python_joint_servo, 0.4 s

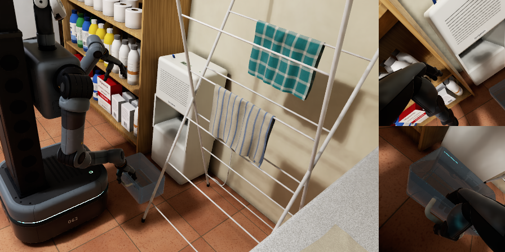R joints -14 6 -36 72 -23 -40 47, 337 -105 87, -25 1 -97, 97 -1 -25, 39, tips 17 25 123, 27 80 124, 6 80 124, -15 79 121. L joints 10 7 -21 142 -6 -115 22, 440 161 591, 0 0 -100, -100 0 0, 96, tips 17 13 122, 29 -106 123, 6 -107 125, -18 -107 121. Torso joints 236. Camera -350 -1236 1321, 60 59 -53, 75 -65 12
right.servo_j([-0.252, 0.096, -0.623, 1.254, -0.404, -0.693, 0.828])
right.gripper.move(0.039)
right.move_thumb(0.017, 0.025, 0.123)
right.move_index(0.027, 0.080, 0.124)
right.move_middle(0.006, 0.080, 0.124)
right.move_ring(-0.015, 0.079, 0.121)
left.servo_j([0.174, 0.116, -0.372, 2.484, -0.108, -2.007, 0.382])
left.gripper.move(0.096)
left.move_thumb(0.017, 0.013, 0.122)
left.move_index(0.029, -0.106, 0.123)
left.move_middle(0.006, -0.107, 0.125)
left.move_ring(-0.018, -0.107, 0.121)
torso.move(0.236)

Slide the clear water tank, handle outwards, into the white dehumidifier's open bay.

right.servo_j([-0.269, 0.197, -0.702, 1.428, -0.374, -0.789, 0.879])
right.gripper.move(0.000)
right.move_thumb(0.022, 0.064, 0.106)
right.move_index(0.025, 0.053, 0.118)
right.move_middle(0.006, 0.066, 0.121)
right.move_ring(-0.014, 0.071, 0.120)
left.servo_j([0.175, 0.116, -0.371, 2.484, -0.107, -2.007, 0.382])
